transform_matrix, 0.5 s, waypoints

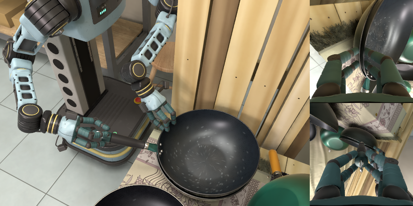R 300 -370 151, 88 36 -32, -46 80 -38, 17, tips 18 -16 131, 19 17 131, -19 16 131, -19 -16 131. L 449 -206 99, 64 -12 -76, 72 -24 65, 4, tips 18 9 130, 19 -12 130, -19 -11 130, -19 10 131. Camera 659 -741 860, -29 60 -75, 90 44 0
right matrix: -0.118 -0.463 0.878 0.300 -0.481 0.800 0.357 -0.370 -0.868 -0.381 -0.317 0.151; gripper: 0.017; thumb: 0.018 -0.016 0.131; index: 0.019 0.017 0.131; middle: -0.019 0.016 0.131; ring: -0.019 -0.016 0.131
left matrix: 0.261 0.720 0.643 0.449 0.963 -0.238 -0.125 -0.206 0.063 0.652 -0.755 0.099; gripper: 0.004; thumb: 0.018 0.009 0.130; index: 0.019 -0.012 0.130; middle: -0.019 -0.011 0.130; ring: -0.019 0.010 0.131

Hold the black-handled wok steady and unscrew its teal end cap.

right matrix: 0.048 -0.480 0.876 0.300 -0.718 0.593 0.364 -0.370 -0.694 -0.646 -0.317 0.152; gripper: 0.013; thumb: 0.019 -0.012 0.131; index: 0.019 0.014 0.131; middle: -0.019 0.012 0.131; ring: -0.019 -0.009 0.131
left matrix: 0.262 0.715 0.648 0.448 0.963 -0.239 -0.126 -0.206 0.065 0.657 -0.751 0.100; gripper: 0.000; thumb: 0.019 -0.003 0.124; index: 0.019 0.008 0.121; middle: -0.019 0.008 0.121; ring: -0.019 -0.013 0.117
